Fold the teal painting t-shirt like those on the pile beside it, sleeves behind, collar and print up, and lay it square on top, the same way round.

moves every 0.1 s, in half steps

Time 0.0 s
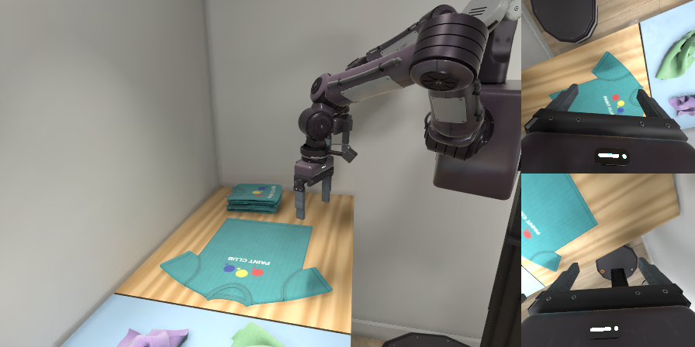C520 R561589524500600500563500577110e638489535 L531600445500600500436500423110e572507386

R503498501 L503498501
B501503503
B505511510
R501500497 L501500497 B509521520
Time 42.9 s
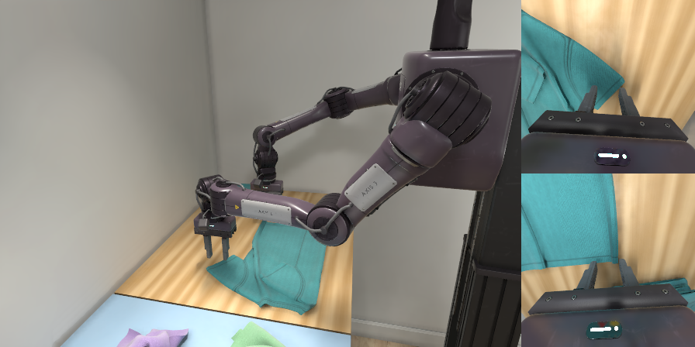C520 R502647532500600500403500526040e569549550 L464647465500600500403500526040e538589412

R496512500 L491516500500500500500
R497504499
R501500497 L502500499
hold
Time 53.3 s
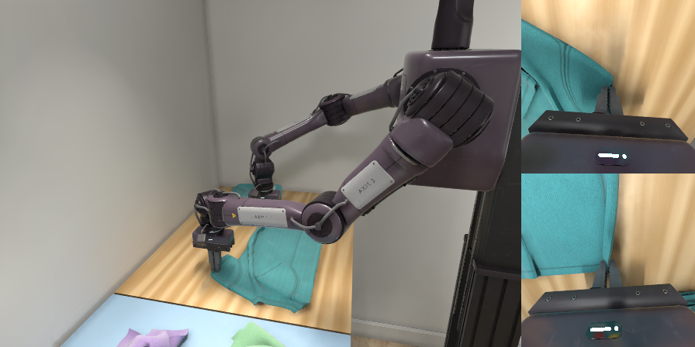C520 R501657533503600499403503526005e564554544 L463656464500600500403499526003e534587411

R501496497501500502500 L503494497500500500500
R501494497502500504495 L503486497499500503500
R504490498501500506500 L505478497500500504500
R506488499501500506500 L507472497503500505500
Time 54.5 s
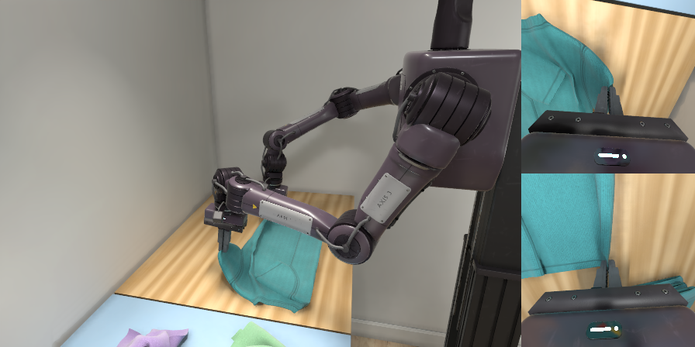C520 R503649532487599503404486525003e575550554 L470637462485599504405485526003e547597406

R512488497502500510500 L531468490502500510500
R513488494502500510500 L534472489502500510500
R513488494502500510500 L534474489502500508500
R513490494502500510500 L536476488502500508500
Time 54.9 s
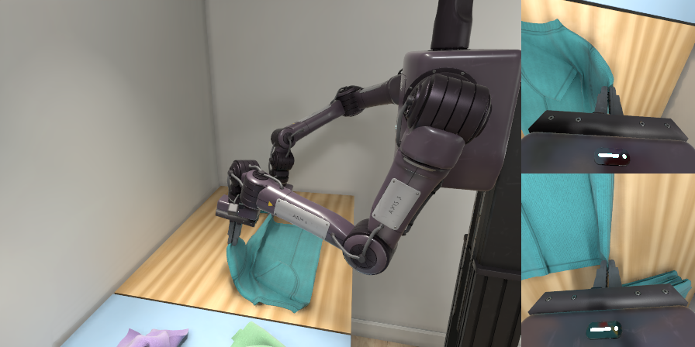C520 R506647532479598505406479525003e581549558 L478631460478597506406477525003e555600402

R513490494502500510500 L539480489503500507500
R514492496502500508500 L540484486503500507500
R514494496503500507500 L540486486502500510500
R515494493504500509500 L542490487502500510500
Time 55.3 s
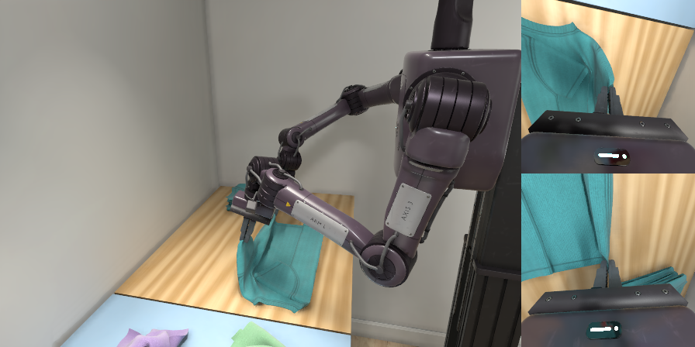C520 R508645531473596507407472525003e586548561 L487627457471595508408470525003e562603395

R515494493502500510500 L542494485502500508500
R515496495502500510500 L542498485502500508500
R514498496502500510500 L542500487502500508500
R514500496502500510500 L541502488503500507500
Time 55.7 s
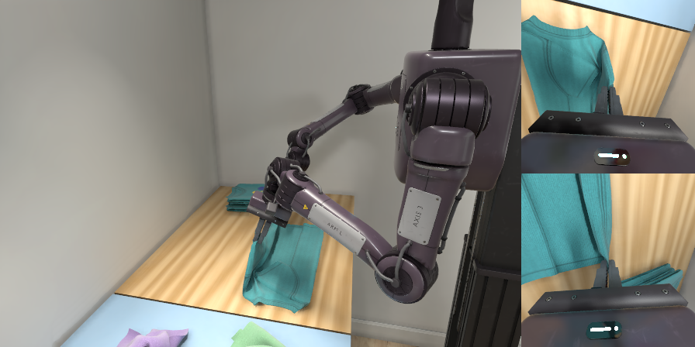C520 R511645530467594509409466524003e591548563 L495627455466594509410465524003e567604385

R515500493502500510500 L540506486504500509500
R515502493502500510500 L540510486502500510500
R513502494502500510500 L538512487502500508500
R511504495502500510500 L537516490503500507500
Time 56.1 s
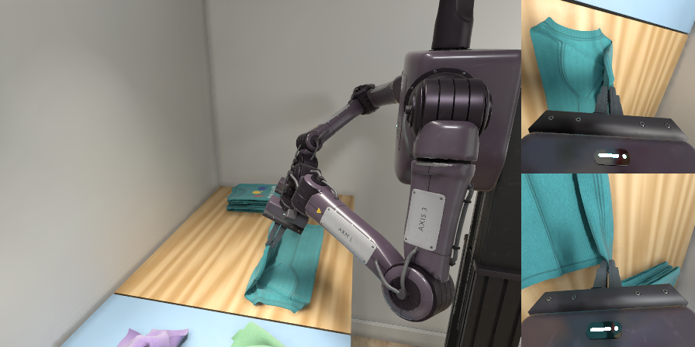C520 R514646529460591510412458524003e596548564 L504629452459590511413457523003e565602370

R512506497502500510500 L535520490504502509500
R512506497502500510500 L533522489502502510500
R511506495502500510500 L531522490502500508500
R511508495502500510500 L530526493503500507500
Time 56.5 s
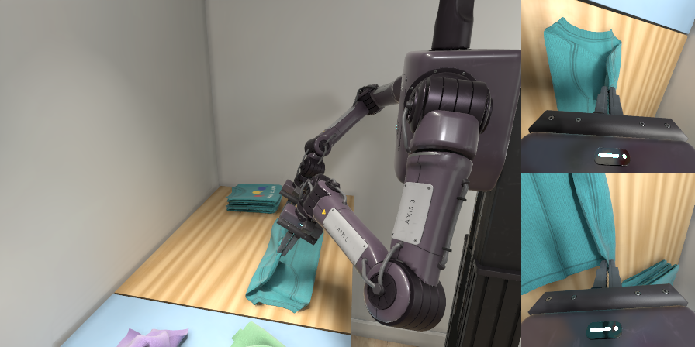C520 R517648529453588512415452523003e601549565 L511635450452587512416451523003e553593356

R509508496502500510500 L528528494503500507500
R507508497502500510500 L523530494503500507500
R508510498502500510500 L522534494503502507500
R505508497504500509500 L519534493502502508500
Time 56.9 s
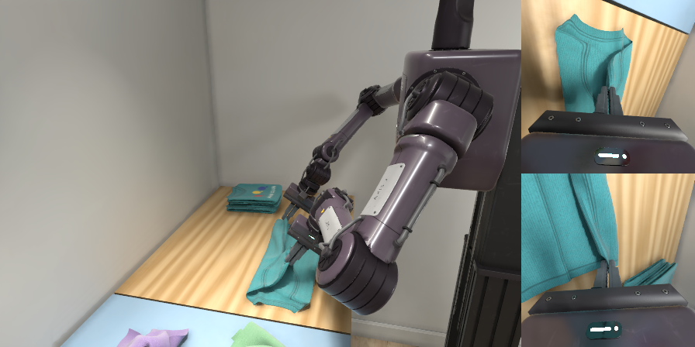C520 R518650528447584514419446522003e604550565 L516642449447583515419445521003e533580353

R505510497504500509500 L516534492502500508500
R505508497502500510500 L514532496503500505500
R504506500502500508500 L509528496501500506500
R504504498501500506500 L508522494
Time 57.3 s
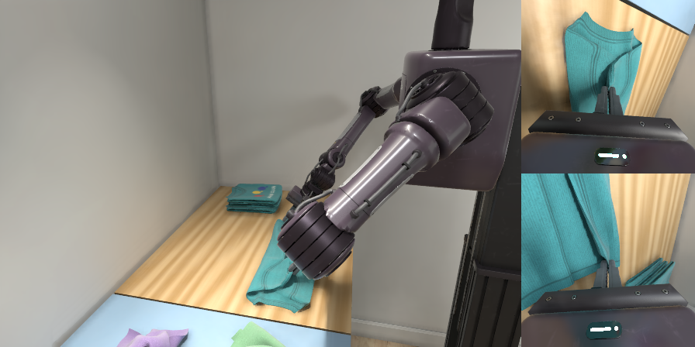C520 R519652528443580515422441521003e605551565 L518648448442580515422440521003e520571361

R503504497503500505500 L504518494500500504500
R501504497 L503514497
L501508497502502504500
hold
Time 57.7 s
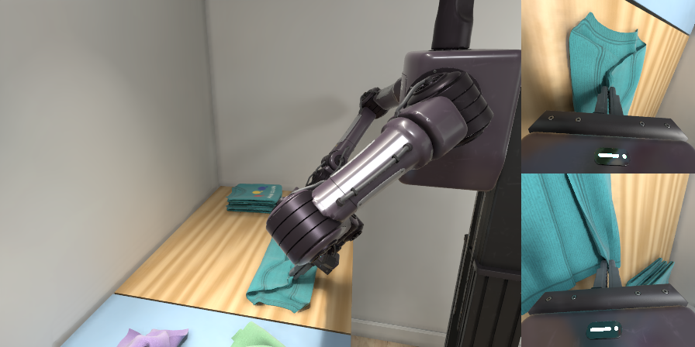C520 R519653528441579516423439521003e605552565 L518651448441579516424438521003e516568366

L500500500500500500500
hold
R502498499501500502500
L501498497
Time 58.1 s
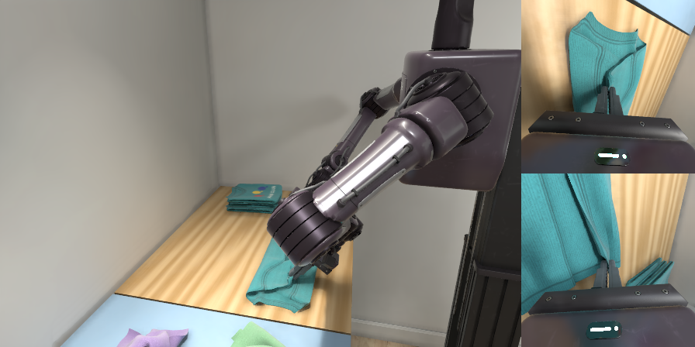C520 R519653528441579516424439521003e605552565 L518651448441579516424439521003e516568365

hold
hold
R505500497
R509500496 L497500499
R511500495 L496500500
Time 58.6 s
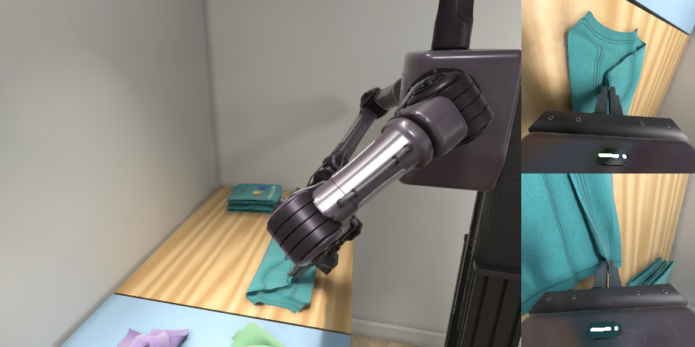C520 R520653528441579516424439521003e605552565 L517651448441579516424439521003e516568365

R511500495 L496502500
R509500496
R507500497 L500500500
hold
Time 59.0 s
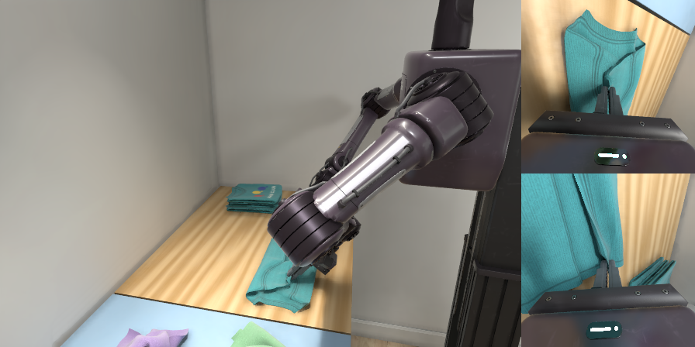C520 R521653527441579516424439521003e606552565 L517651448441579516424439521003e516569365

hold
L501500497
hold
R502498499500500500510 L501498497500500500510
R502496499500500500507 L502496499500500500507
R501494497500500500515 L502496499501500502515
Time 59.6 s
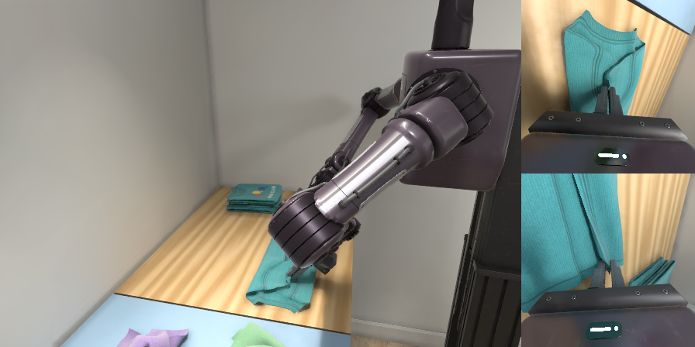C520 R521653527441579516424439521013e606552565 L517651448441579516424439521010e517569365

R501492497 L501494497
R502492499500500500513 L501492497500500500513
R502492499 L501492497
R504492498500500500514 L504494498500500500517
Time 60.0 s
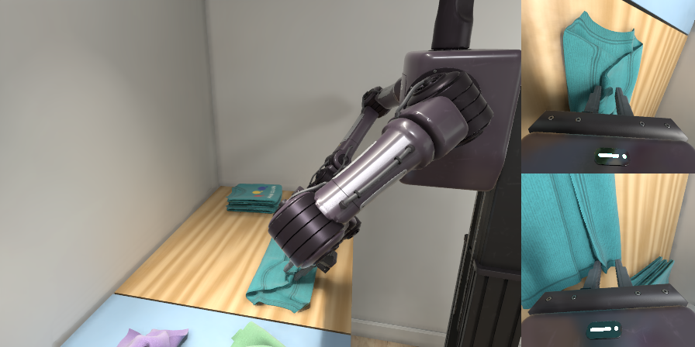C520 R521652527441579516424439521030e607551565 L517650448441579516424439521031e517569364

R505492497 L505494497
R507492497 L507492497
R511488495 L512488497
R515484495 L517484494
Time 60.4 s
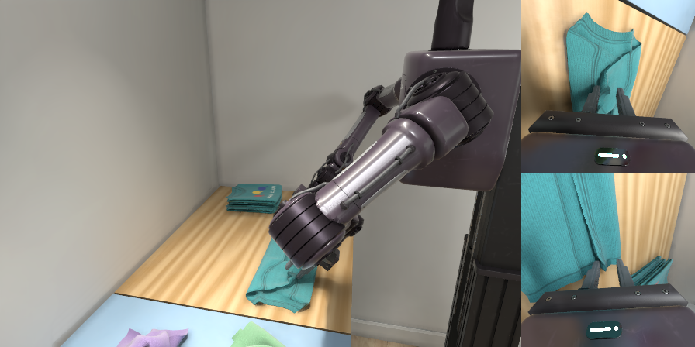C520 R523649527441579516424439521030e608550566 L519648448441579516424439521031e517569364

R520480495e511486506 L521480493
R523476492500500500504e514482507 L521476493500500500504
R521470493498500496500 L521472493499500494500
R521470493498500490510 L522470496499500487510
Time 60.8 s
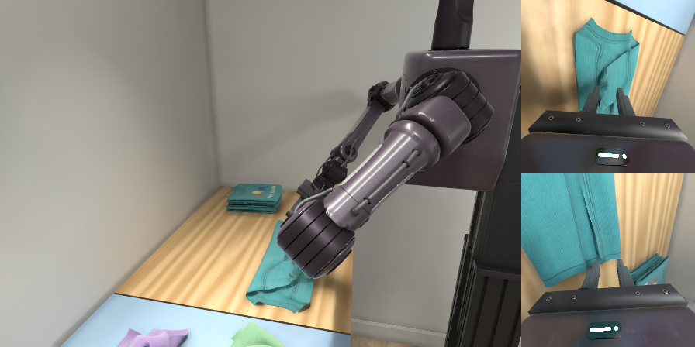C520 R527645526442580515423440521030e612547567 L522643447443580516422440521031e520570360

R515468493497500484500 L518470496496500486500
R509468496496500482500 L509468496495500485500
R506476499496500486500 L502476495497500488500
R504488498 L499490494
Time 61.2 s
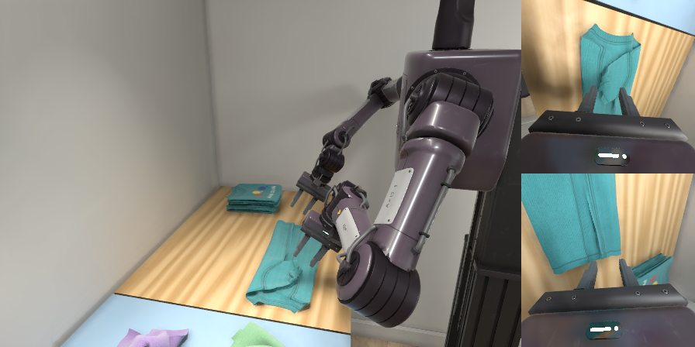C520 R530639525451586513417449522040e613544568 L525637446452587513416450523041e540583350

L499496498
R500500500
hold
hold
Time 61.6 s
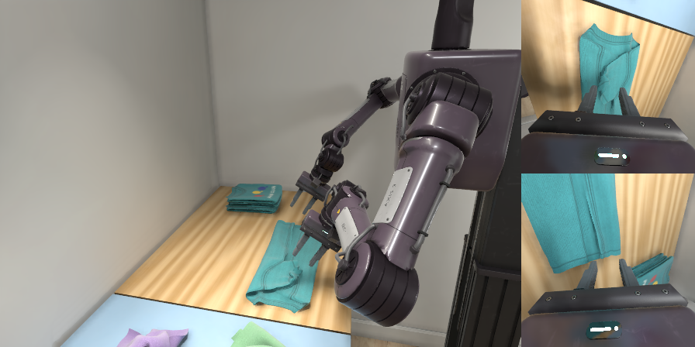C520 R529638525452587512416450523040e613543568 L525637446452587513416450523041e539582350

hold
L502500499e494498501
Le486494504
Le485494507
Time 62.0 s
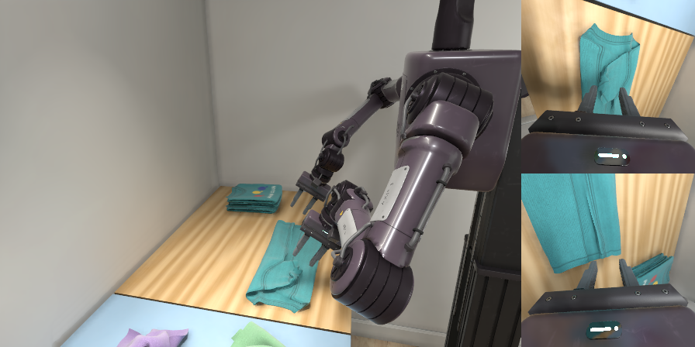C520 R530638525452587512416450523040e613544568 L525637446452587513416450523041e537581350

Le484494509
Le485494511
Le484496514
Le484498518
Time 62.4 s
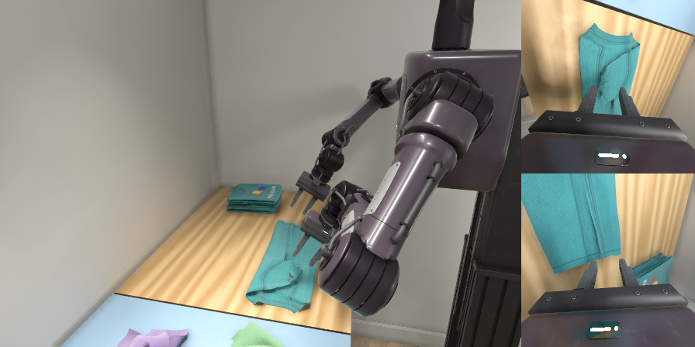C520 R530638525452587513416450523040e613544568 L525637446452587513416450523041e533580352

Le485500520
L502498499e484502523
Le485502525
Le484502527
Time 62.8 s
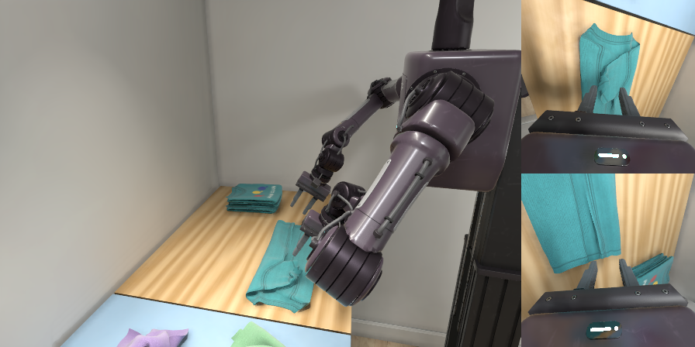C520 R529638525452587512416450523040e613544568 L525637446452587513416450523041e529579357

Le483500530
Le482500533
Le479498536
Le479498536
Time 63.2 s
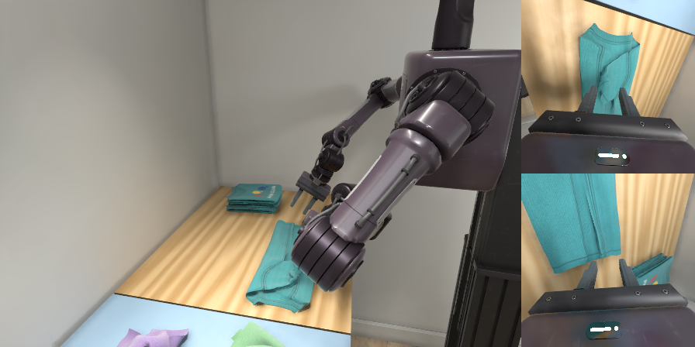C520 R530638525452587512416450523040e613544568 L525637446452587513416450523041e525579364

hold
hold
hold
hold
L500498500
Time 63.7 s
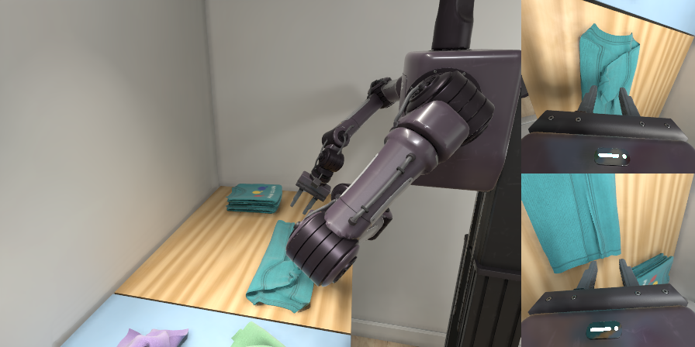C520 R530638525452587512416450523040e613544568 L525637446452587513416450523041e523578366

L494494507502502504500
L484490518502506510500
L475488527503510516500
L467484539503514521500
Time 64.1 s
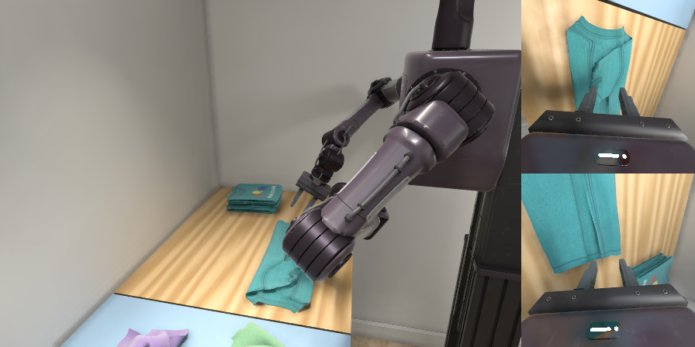C520 R530638525452587512416450523040e613544568 L521635450447583517421444526041e521577369

L462478551504518522500e493496508
L459474563505524526500e495496504
L460470571507528530500e490490511
L461468582508532532500e483484516
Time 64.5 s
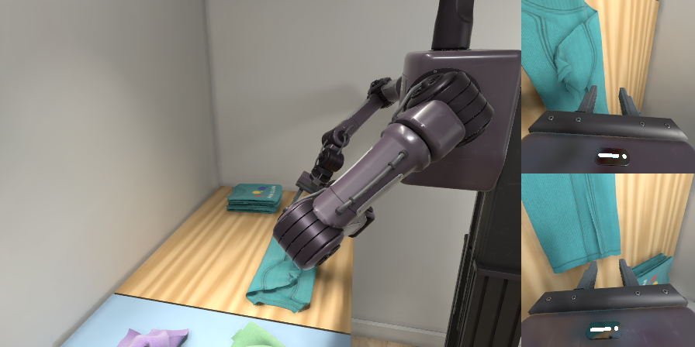C520 R530638525452587512416450523040e613543568 L511630464435570530439429535041e518574373

L466468588508538532500e482482517
L473470594505542531500e480480518
L481476597504544527500e479474521
R501498497 L487482596501548522500e479470521
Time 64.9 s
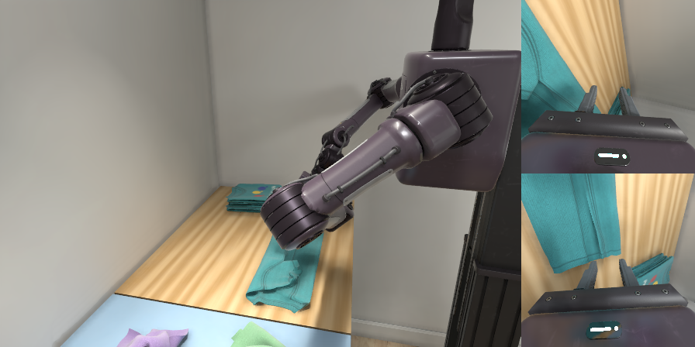C520 R529638525452587512416450523040e613544568 L504624486433553553470416546041e513569379

L494492588496550520500e479466521
L498504578491552515500e477462526
L501516564486550509500e477456526
L499526545479546503500e479454525
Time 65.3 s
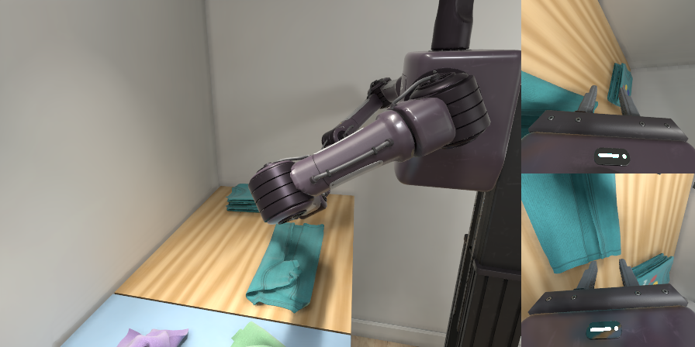C520 R530638525452587512416450523040e613544568 L503624502448549570497417556041e508561385

L492532526472542497500e479450527
L487536506468538493500e482450528
L480534485465530490500e485450529
L472530467459522488500e487450530
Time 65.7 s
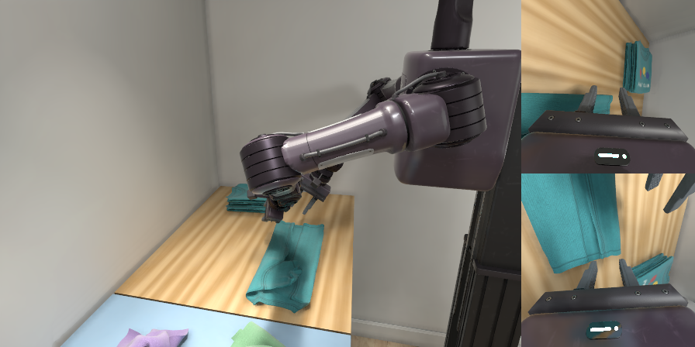C520 R529638525452587512416450523040e613544568 L501632507471565570515430570041e504550391

L465520452458514484500e490450531
L464510442457506482500e493450528
L465500433457500482500e496452528
L465486428459494483500e497452528
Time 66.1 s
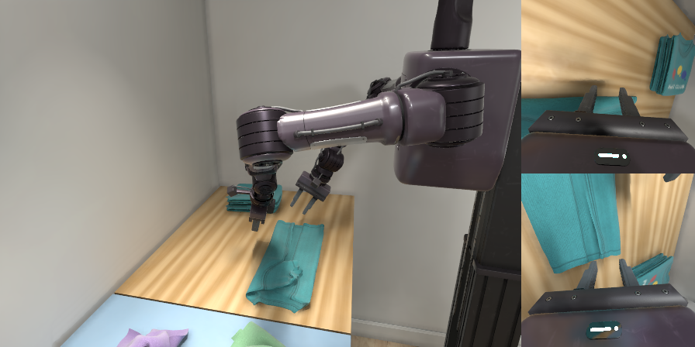C520 R529638525452587512416450523040e613544568 L492635495487589544514457589041e502539397

L468478426462488484500
L475470430465486485500
L479466435467484486500
L482462442473484488500
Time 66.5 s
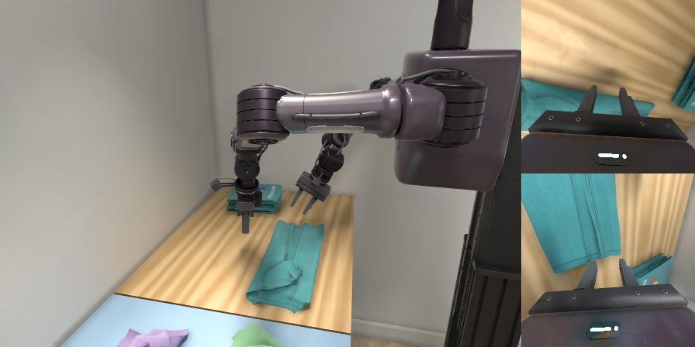C520 R529638525452587512416450523040e613544568 L485629480494598518500482598041e502530400

L489464452476484491500e503470521
L492468459481486493500e505474520
L497472469486488493500
L500480476489490496500
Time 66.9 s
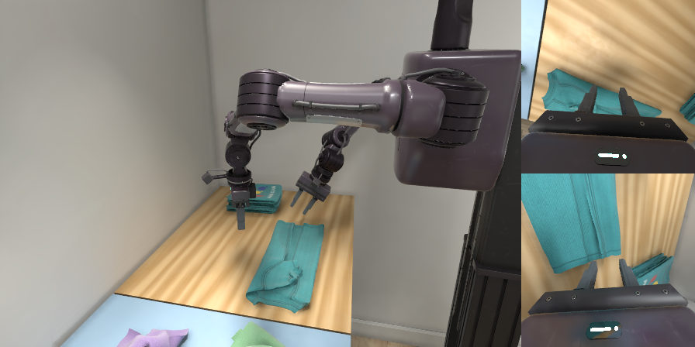C520 R530638525452587512416450523040e613544568 L483622471499600503488497599041e503525402

L500488487493496499500
L501496493497498499500
hold
hold
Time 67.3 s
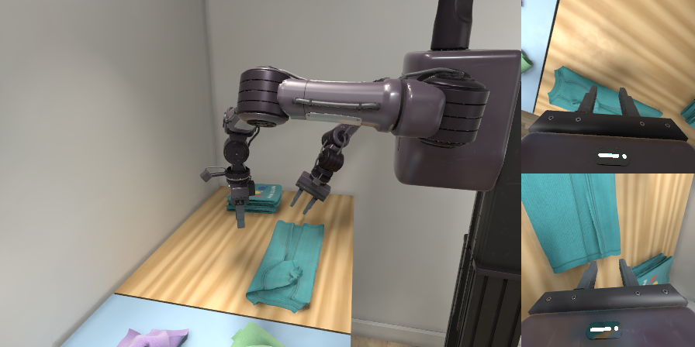C520 R529638525452587512416450523040e613544568 L482621469500600500485500599041e503524403

hold
hold
hold
L500498496
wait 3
R502498495500502500500 L502500499
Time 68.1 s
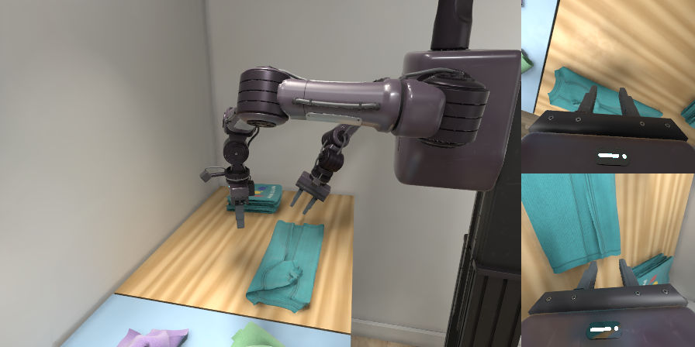C520 R529638525452587512416450523040e613544568 L482621469500600500486500599041e503524403

R500496491497506499500 L502502499
R499496487495510498500 L502506499
R499496483493512499500 L500506500
R499496478491516500500 L501508502
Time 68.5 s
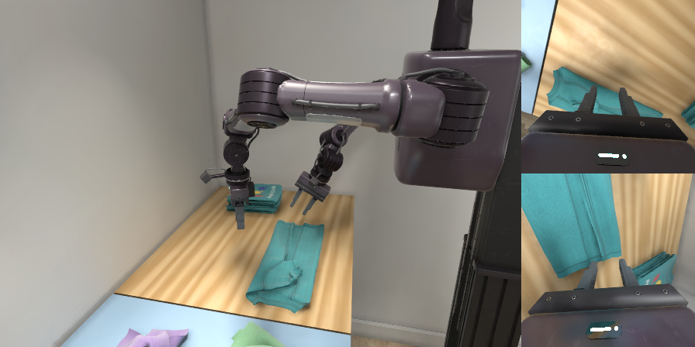C520 R529638523453588512418452530040e610545567 L482622470500600500485500599041e503525404

R497494475488518499500 L503510501
R496494471488520497500 L501512502
R495494469486524498500 L500512504
R494494468486524498500 L502512504
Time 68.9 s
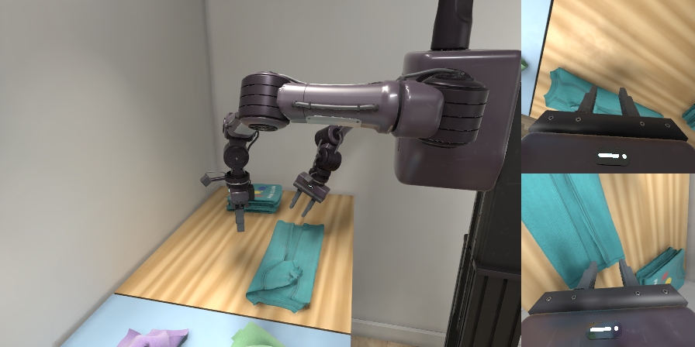C520 R528637517456589511424457548040e605547566 L482625471500600500486500599041e503526406

R493496466486524498500e458508491 L502512504
R492496464486524498500e457510487 L501512502
R490496465486522498500 L501512502
R492498464486522498500 L502512504
